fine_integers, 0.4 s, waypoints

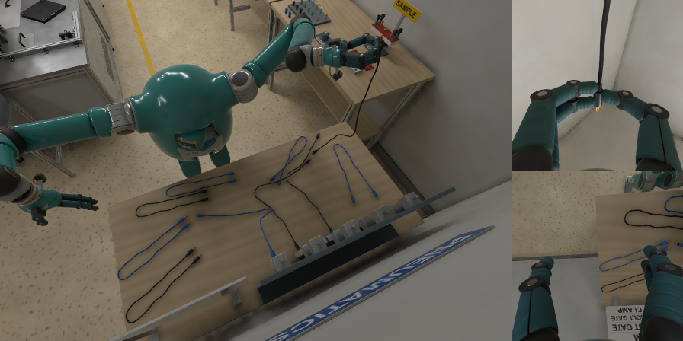R 315 -464 255, 0 0 -100, 0 100 0, 126, tips 0 -75 146, 12 74 147, -12 74 147. L 358 518 593, 63 68 39, -74 67 1, 5, tips 0 13 130, 12 -7 132, -12 -11 131. Base. Camera 750 -22 974, -42 20 -88, 40 92 2
31469,-46428,25529,-7,31407,-4,12610,0,-7490,14558,1152,7364,14674,-1151,7364,14674,35792,51823,59285,-4733,11043,7386,533,0,1321,13029,1151,-742,13152,-1152,-1102,13136,0,0,0

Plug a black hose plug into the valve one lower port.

31472,-46429,25524,-6,31408,-4,12610,0,-7487,14560,1151,7360,14675,-1151,7360,14675,35844,50699,57396,-4797,11658,7075,0,0,118,12303,1152,253,12613,-1151,-106,12613,14,0,-2
